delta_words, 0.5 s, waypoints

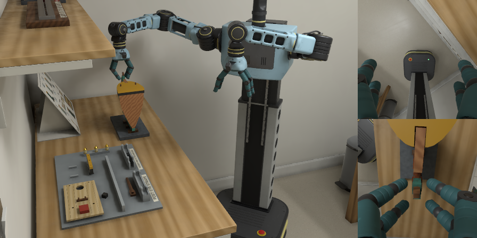R -275 585 1796, 4 100 -7, -92 1 -38, 26, tips 19 -21 131, 19 21 131, -19 20 131, -19 -21 131. L 204 511 1394, 0 100 0, -90 0 43, 112, tips 19 66 131, 19 -66 131, -19 -66 131, -19 66 131. Base. Camera 822, 0 41 91, 100 1 0

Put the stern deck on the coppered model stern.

R left 6 up 33 near 10 cw 11 open 1t500500500i500501500m500500500r500500500 L right 0 B500500500
